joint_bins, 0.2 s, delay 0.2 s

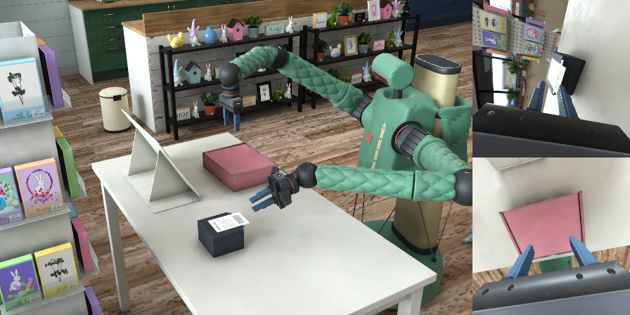R joints 124 10 -107 68 -55 93 40, 848 89 211, 0 0 -100, 25 -97 0, 70. L joints 125 71 -121 108 -150 46 -13, 892 547 112, 95 19 -26, -26 -5 -97, 26. Torso joints 329. Base. Camera 1308 1930 954, -23 -88 -42, -97 26 -2

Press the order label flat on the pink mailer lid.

128 128 128 128 128 128 128 163 123 125 129 123 124 125 132 59 128 128 128 128
